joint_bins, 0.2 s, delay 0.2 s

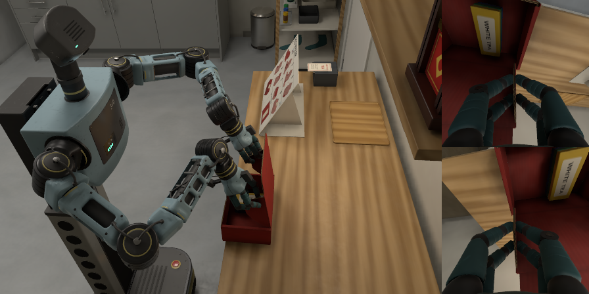R joints 64 31 -68 106 43 -94 -17, 541 -99 182, 47 -5 -88, 15 99 2, 0, tips 18 -8 130, 19 5 131, -19 7 130, -19 -6 131. L joints 82 35 -89 106 55 -83 -8, 541 103 180, 47 5 -88, -15 99 -2, 0, tips 19 5 130, 19 -8 130, -19 -7 131, -19 6 131. Torso joints 749. Base. Camera 605 -806 1033, -15 74 -66, 99 13 -8

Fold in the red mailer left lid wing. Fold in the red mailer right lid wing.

118 135 114 145 91 134 146 1 128 128 128 128 128 128 128 128 128 128 128 128 120 131 115 145 87 126 150 0 128 128 128 128 128 128 128 128 128 128 128 128 128 128 128 128
